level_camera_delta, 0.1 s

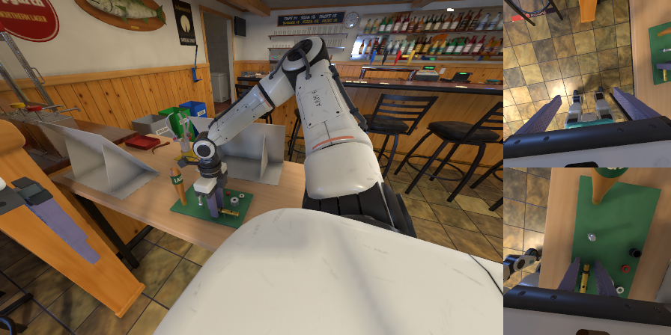R -123 468 415, 1 100 0, 29 -1 96, 34. L -262 238 64, 0 100 0, 41 0 91, 128. Base. Head -66 34. Camera 1393, 0 57 82, 100 0 0

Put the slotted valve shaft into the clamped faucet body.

R500500500500500500493 B500500500 E500500
